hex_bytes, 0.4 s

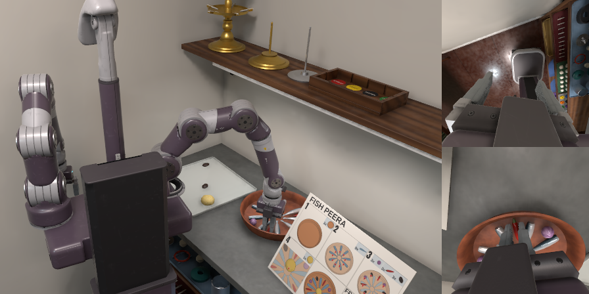R 210 1086 1349, -1 100 0, -92 -1 38, 16. L -551 981 1363, 0 100 0, 98 0 20, 94. Base. Camera 1118, 1 48 88, 100 -3 0

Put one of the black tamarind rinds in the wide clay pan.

798B795A58137F7632AB0800800800800800800000800800800
